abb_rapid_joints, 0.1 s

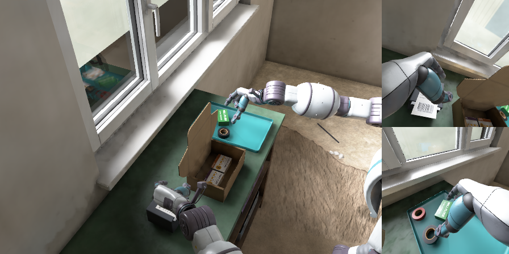R joints 29 42 -19 111 11 -64 92, 729 -332 852, 43 37 -82, 67 -75 1, 69, tips 21 -3 153, 21 118 155, 9 54 93. L joints 27 48 -21 116 38 -36 79, 683 198 924, 29 -78 -56, -93 -36 0, 32, tips 22 -22 153, 21 -94 154, 8 -54 93. Torso joints 501. Camera 230 791 1886, 40 -62 -68, -85 -52 -2
T_ROB_R: MoveAbsJ [29.5,41.6,-18.5,110.5,10.9,-63.8,92.1], vmax, fine, tool0;
T_ROB_R: g_MoveTo 68.6;
T_ROB_R: Set_thumb [21.4,-2.8,153.3];
T_ROB_R: Set_index [21.2,118.3,154.6];
T_ROB_R: Set_middle [8.7,54.2,92.6];
T_ROB_L: MoveAbsJ [26.9,48.2,-21.0,116.2,38.1,-36.0,79.1], vmax, fine, tool0;
T_ROB_L: g_MoveTo 31.7;
T_ROB_L: Set_thumb [21.5,-22.0,153.0];
T_ROB_L: Set_index [21.4,-94.0,154.5];
T_ROB_L: Set_middle [8.3,-54.2,93.3];
Set_torso [501.0];

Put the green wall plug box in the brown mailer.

T_ROB_R: MoveAbsJ [30.6,38.9,-17.2,106.7,7.1,-63.6,95.7], vmax, fine, tool0;
T_ROB_R: g_MoveTo 69.0;
T_ROB_R: Set_thumb [21.5,-2.7,153.3];
T_ROB_R: Set_index [21.3,118.6,154.6];
T_ROB_R: Set_middle [8.7,54.8,93.0];
T_ROB_L: MoveAbsJ [26.9,48.3,-21.0,116.3,38.1,-35.9,79.1], vmax, fine, tool0;
T_ROB_L: g_MoveTo 32.0;
T_ROB_L: Set_thumb [21.6,-21.4,153.8];
T_ROB_L: Set_index [21.7,-93.6,154.6];
T_ROB_L: Set_middle [8.3,-54.1,93.3];
